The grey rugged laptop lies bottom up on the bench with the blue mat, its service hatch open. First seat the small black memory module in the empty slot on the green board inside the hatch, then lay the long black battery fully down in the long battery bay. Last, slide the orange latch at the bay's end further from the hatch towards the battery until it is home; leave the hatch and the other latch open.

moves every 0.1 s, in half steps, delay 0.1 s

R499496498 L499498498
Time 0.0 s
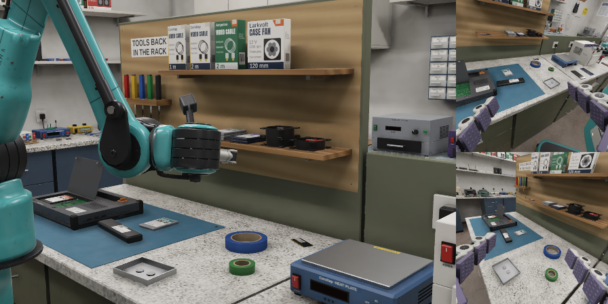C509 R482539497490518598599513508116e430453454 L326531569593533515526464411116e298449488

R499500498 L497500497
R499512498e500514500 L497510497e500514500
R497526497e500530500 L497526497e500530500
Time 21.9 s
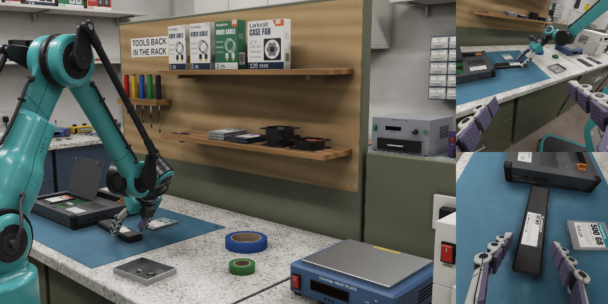C509 R429609604459574554580500560070e420494506 L326566569593533515526464411116e298484487

R499496498500500500460
hold
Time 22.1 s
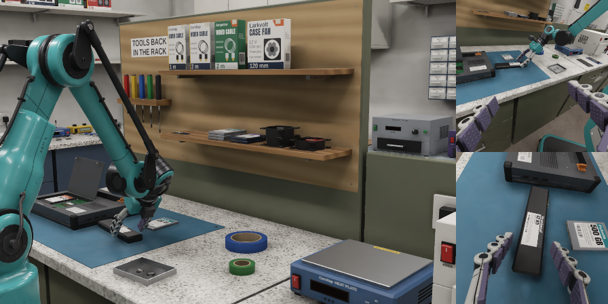C509 R429608604460574555580499560065e419494506 L326566569593533515526464411116e298484487

R500496497500500500460
R502498499500500500490
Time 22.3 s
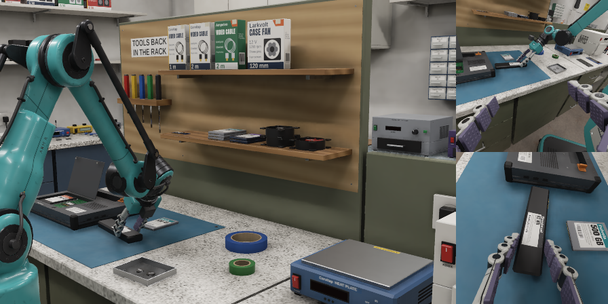C509 R429608604460574554580500560047e419494506 L326566569593533515526464411116e298484487

R500490497500500500490
R500476497500500500490
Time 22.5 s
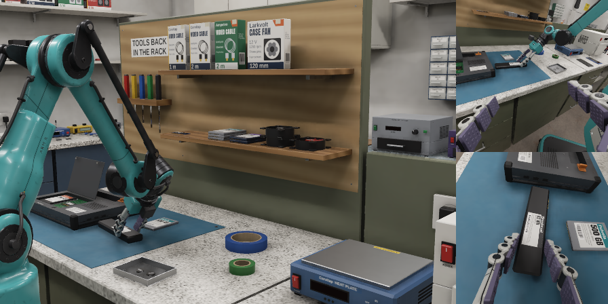C509 R429608604460574554580500560047e419494506 L326566569593533515526464411116e298484487

R499462498
R499452498
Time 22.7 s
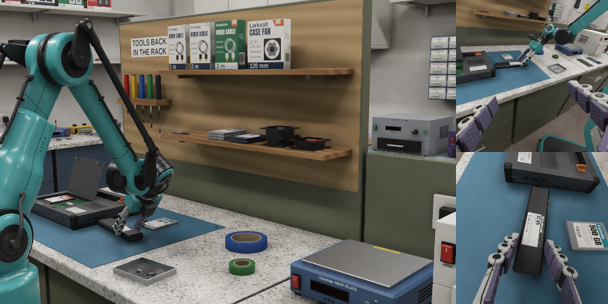C509 R430606604460574554580500560047e418493504 L326566569593533514526464411116e298484487

R499458498
R499472498
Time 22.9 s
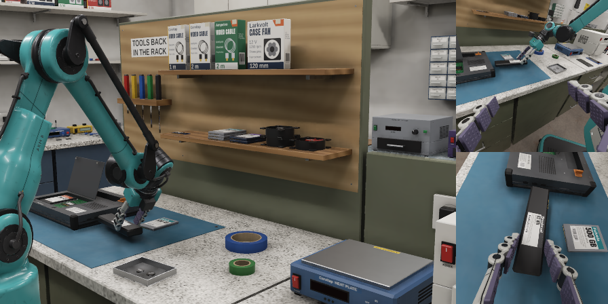C509 R429602604460574554580500560047e417491502 L326566569593532514526464411116e298484487

hold
hold
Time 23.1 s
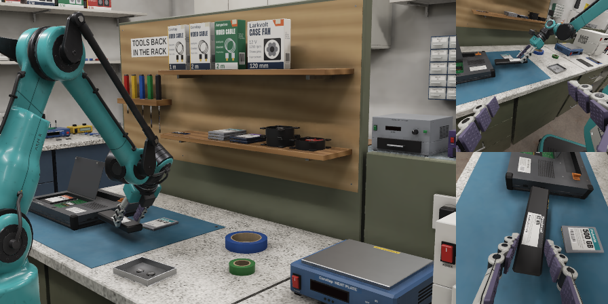C509 R429601604460574554580500560047e417491501 L326566569593533514526464411116e298484487

hold
R496482495
R490464498
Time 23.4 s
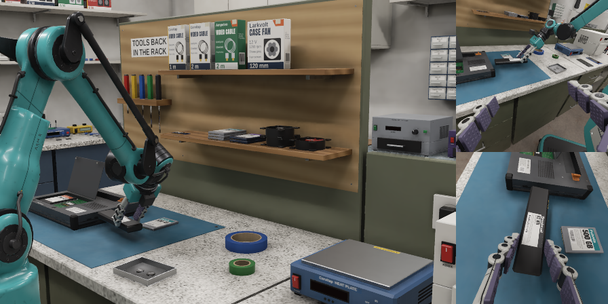C509 R429601604460574554580500560047e416491501 L326566569593533514526464411116e298484487

R482442516501502502500
R476430539501504502500
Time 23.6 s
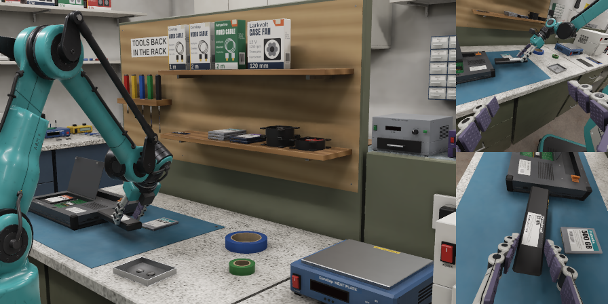C509 R429598604460574554580500560047e414489498 L326566569593533514526464411116e298484487

R480442578501508502500
R491464611502510499500
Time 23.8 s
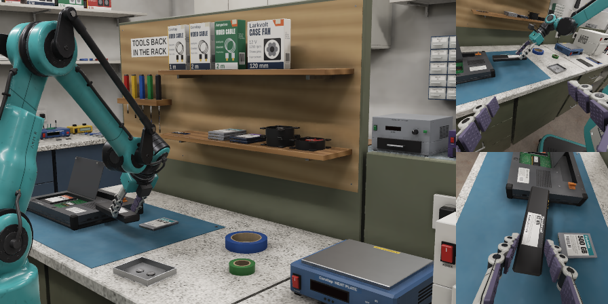C509 R426592608461574554581500559047e413488498 L326566569593533514526464411116e298484487

R499486633503512500500
R502498639503512500500
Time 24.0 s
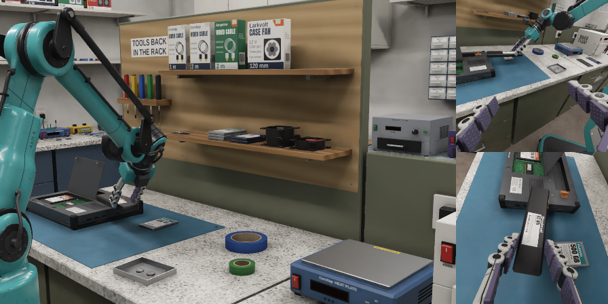C509 R426589618463575555583500556047e413491504 L325566569593533515526464411116e298484487

R496502639504510502500
R489504637
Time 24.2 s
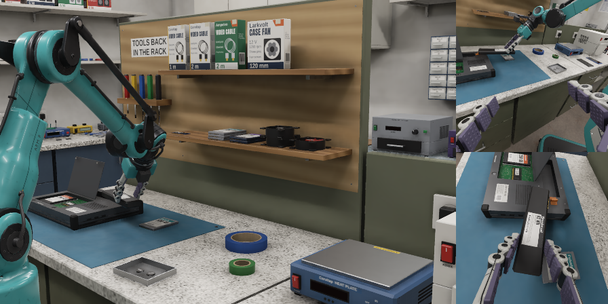C509 R426590631465575556585500553047e414496511 L326566569593533515527464411116e298484487

R472504633504500502500
R456504629503494500500
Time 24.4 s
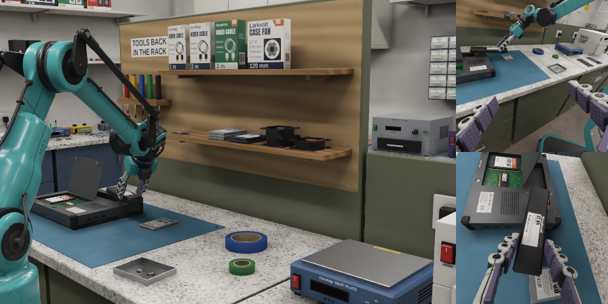C509 R425591643465575557585500552047e415501519 L326566569593533515527464411116e298484487

R437504623503486500500
R424504614503478500500
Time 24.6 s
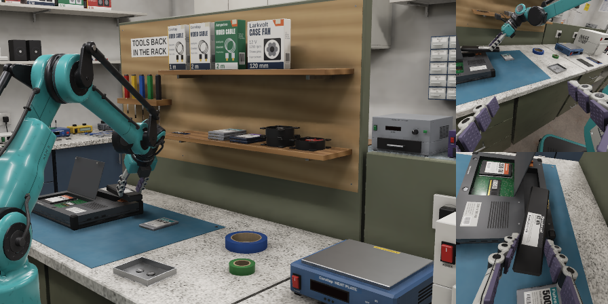C509 R421591655464575556584500554047e415508527 L326566569593533515527464411116e298484487

R419506605504474502500
R423508594504474502500
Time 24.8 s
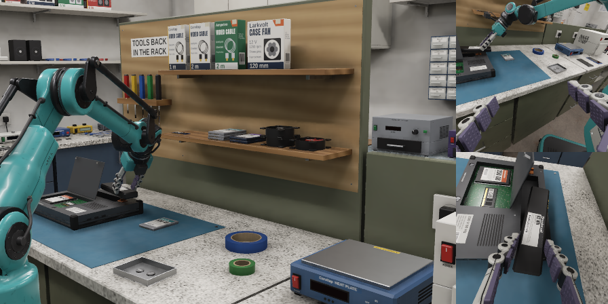C509 R414592665460575553580500560047e414516534 L326566569593533515527464411116e298484487

R438512569504480502500
R456516544504486502500
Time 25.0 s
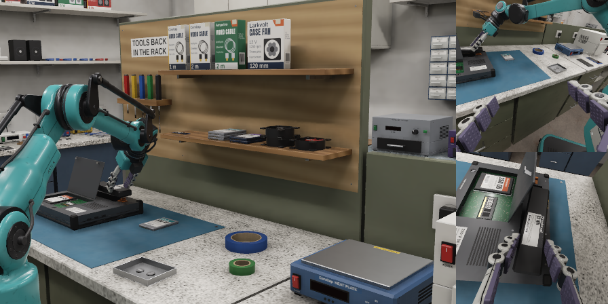C509 R407593673456575550575500566047e413525540 L326566569593533515527464411116e298484487

R479510518504492502500
R491502505
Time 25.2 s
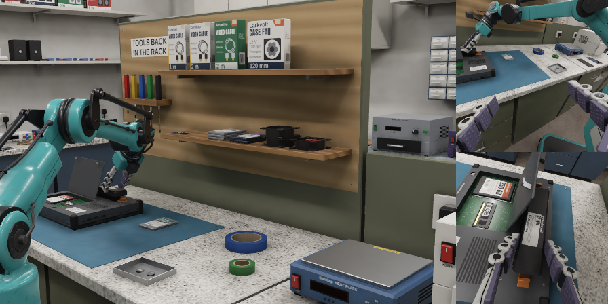C509 R404595677454574549573500569047e412529543 L325566569593533515527464411116e298484487

hold
hold
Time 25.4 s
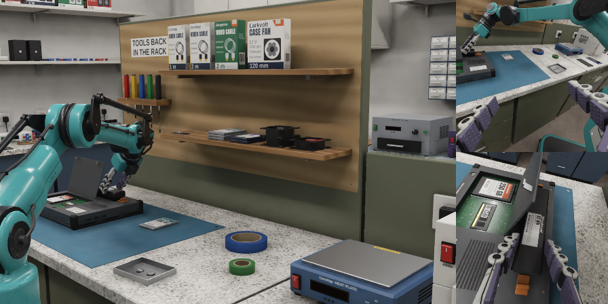C509 R403596677453574548572500570047e412529543 L326566569593533515526464411116e298484487

hold
R499498498
R497500500
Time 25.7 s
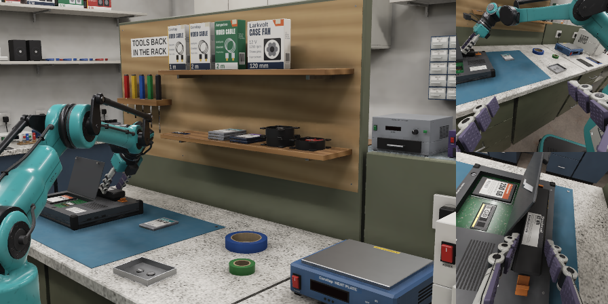C509 R403596677453574548572500570047e412530543 L325566569593533515526464411116e298484487

R496502501
R493502501
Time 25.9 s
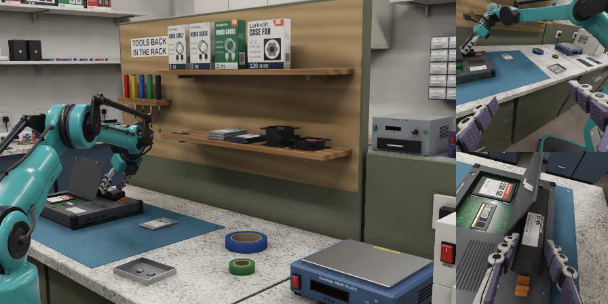C509 R403596678453574548572500570047e412530543 L325566569593533515526464411116e298484487

R494504500
R496504498
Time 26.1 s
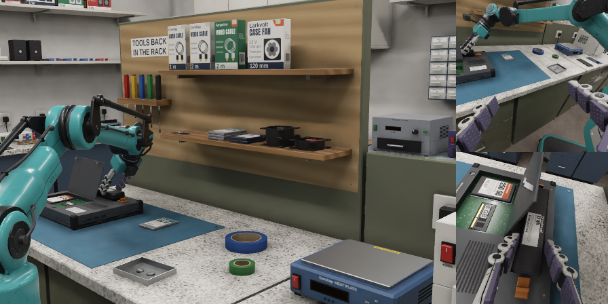C509 R402597678453574548572500570047e412531544 L326566569593533514526464411116e298484487

R500506497
R500506497
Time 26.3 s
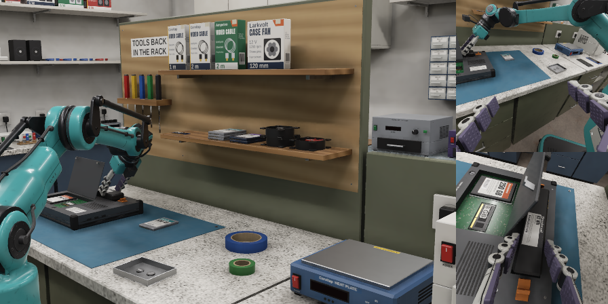C509 R402598678453574548572500570047e412531544 L325566569593533514526464411116e298484487

R502506499
R502506499
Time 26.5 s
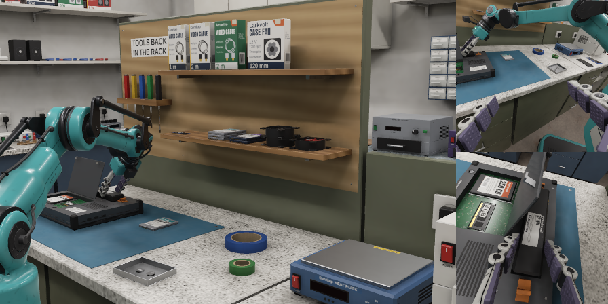C509 R402599678453574548572500570047e412531544 L326566569593533514526464411116e298484487

R500506497
R500508497
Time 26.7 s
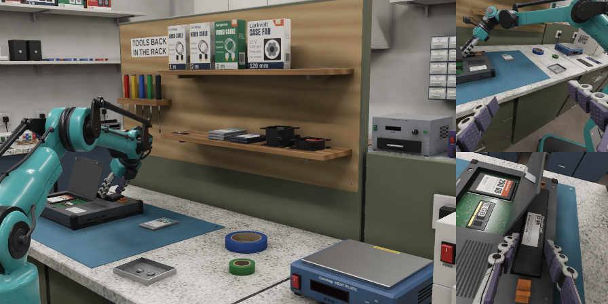C509 R402600678453574548572500570047e412532544 L326566569593533515526464411116e298484487

R500506497
R500494497
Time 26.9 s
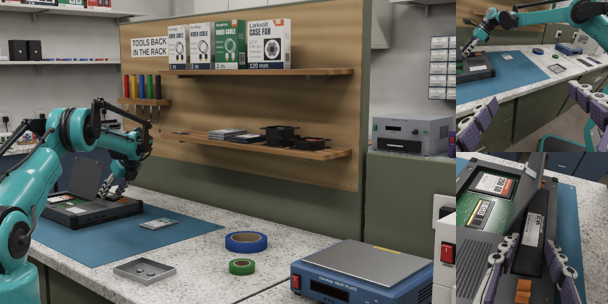C509 R402600678453573549572500570047e412532544 L325566569593533515526464411116e298484487

hold
hold
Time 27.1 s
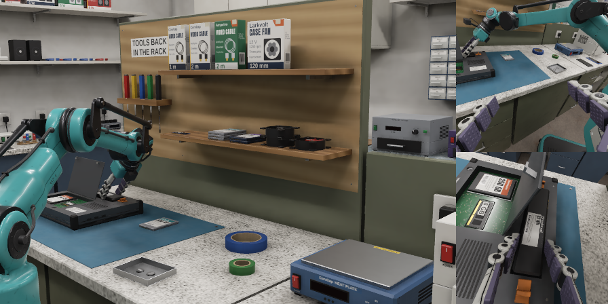C509 R402600678453574549572500570047e412532544 L325566569593533515526464411116e298484487

hold
hold
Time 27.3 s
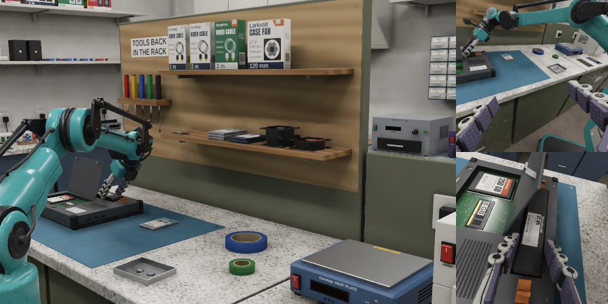C509 R402600678453574548572500570047e412532544 L326566569593533514526464411116e298484487

hold
R499496498500500500510
hold
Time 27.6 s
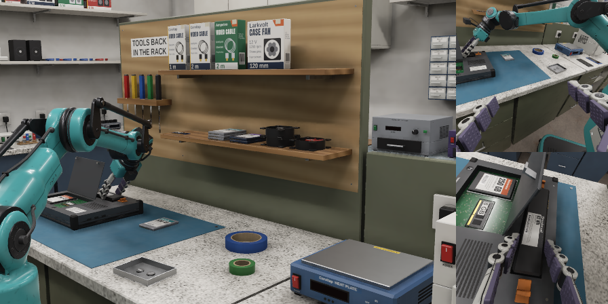C509 R402600678453574548572500570047e412532544 L325566569593533515526464411116e298484487

hold
hold
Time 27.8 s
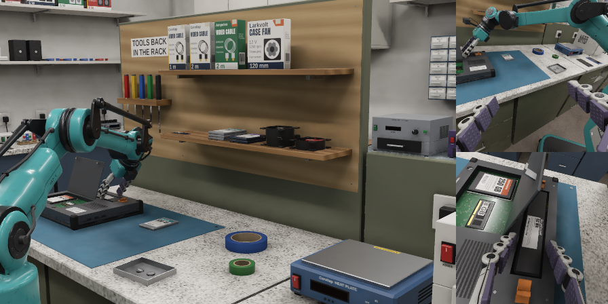C509 R402600678453574548572500570057e412532544 L325566569593533515526464411116e298484487

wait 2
R502484496
R508472491500498500472
